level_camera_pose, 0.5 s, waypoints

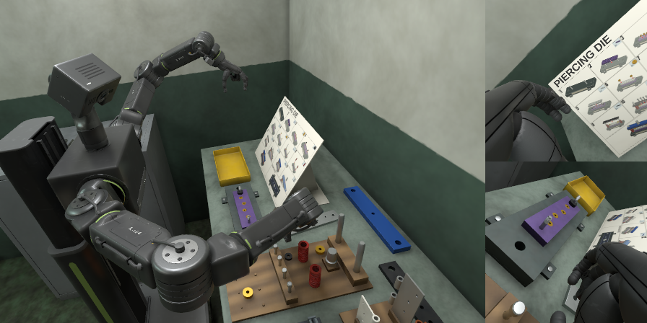R 58 607 554, 0 100 0, -26 0 96, 20, tips 13 16 91, 14 62 92, 5 36 62, -8 34 55, -18 33 50. L -61 346 1079, 0 100 0, -98 0 -19, 65, tips 13 0 104, 20 -78 105, 5 -78 105, -8 -34 56, -18 -33 50. Base. Camera 680, -5 54 84, 100 9 0
R515652388500600500474500596020t500500500i500500500m500500500r500500500l500500500 L485586520500600500402500481065t500500500i500500500m500500500r500500500l500500500 B500500500

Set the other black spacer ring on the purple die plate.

R518659382500600500452500588020t500500501r500500499 Lt500501500i500499500r500500499l500500499
